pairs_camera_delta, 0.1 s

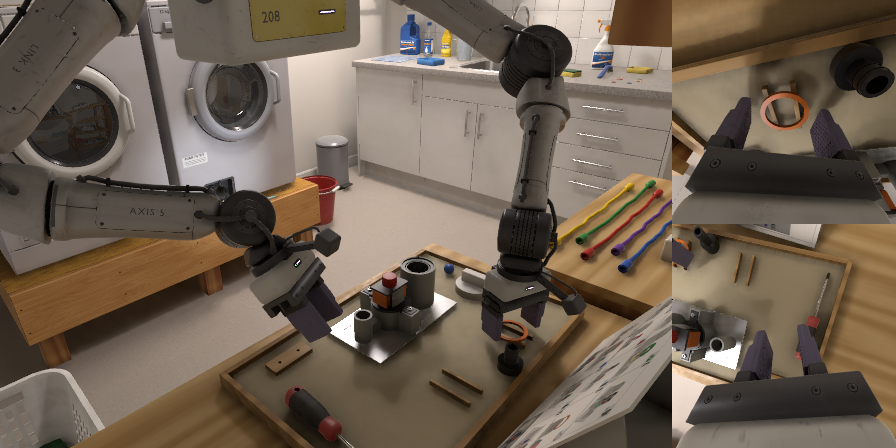R -19 132 668, 59 79 14, -35 41 -84, 34. L 303 170 841, 4 90 44, -92 20 -33, 74. Base. Camera 570, -4 -90 -43

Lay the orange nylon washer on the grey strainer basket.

R: position x=+0 y=+0 z=+0 | L: position x=+0 y=+5 z=+2 rotation rx=-0.1 ry=+0.0 rz=-0.1 | base forward=+0 left=+0 turn_left=+0.0
